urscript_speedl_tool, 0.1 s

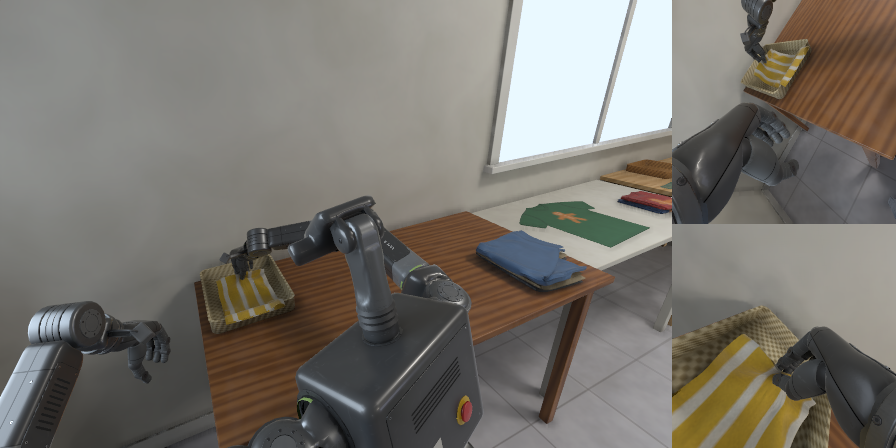R -356 625 990, -14 98 15, -65 -21 73, 0, tips 16 36 124, 21 51 126, 4 51 126, -13 47 122, -28 49 110. L -392 529 508, 0 100 0, -11 0 -99, 34, tips 15 -22 124, 21 -71 125, 4 -71 125, -13 -72 122, -27 -74 109. Base. Camera 701, -2 41 91, 100 5 0

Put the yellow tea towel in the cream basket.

speedl(in_tool([-0.007, 0.016, 0.048, 0.00, -0.03, 0.08]), a=5) # right
rq_move(255) # right
set_thumb([0.000, 0.000, 0.000]) # right
set_index([0.000, 0.000, 0.000]) # right
set_middle([0.000, 0.000, 0.000]) # right
set_ring([0.000, 0.000, 0.000]) # right
set_little([0.000, 0.000, 0.000]) # right
speedl(in_tool([0.000, 0.000, 0.000, 0.00, 0.00, 0.00]), a=5) # left
rq_move(164) # left
set_thumb([0.000, 0.000, 0.000]) # left
set_index([0.000, 0.000, 0.000]) # left
set_middle([0.000, 0.000, 0.000]) # left
set_ring([0.000, 0.000, 0.000]) # left
set_little([0.000, 0.000, 0.000]) # left
set_base([0.000, 0.000, 0.00])
